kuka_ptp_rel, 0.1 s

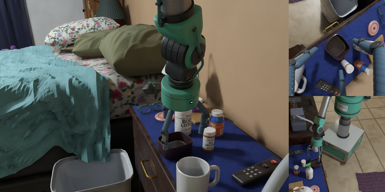R joints -7 46 19 81 26 17 18, 906 139 92, 31 16 -94, 52 79 31, 128. Torso joints 155. Camera 307 -104 454, 81 48 -35, 50 -87 -4

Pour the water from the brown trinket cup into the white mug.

PTP_REL {A1 -0.14, A2 1.90, A3 -0.48, A4 -1.91, A5 -1.70, A6 1.81, A7 1.61}
